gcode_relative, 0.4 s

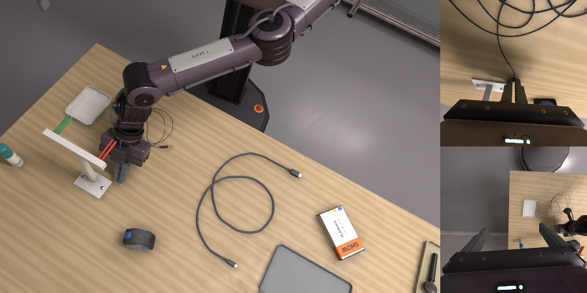R 481 -385 321, 0 0 -100, 0 100 0, 110. L 668 -105 16, 55 0 -84, -1 100 0, 5. Camera 874 134 823, -44 -3 -90, -35 92 14

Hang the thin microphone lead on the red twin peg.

T1 G91 G1 X0.1 Y0.1 Z0.0
T2 G91 G1 X-2.5 Y0.0 Z5.9 A-0.2 B-0.7 C0.0 S6.3
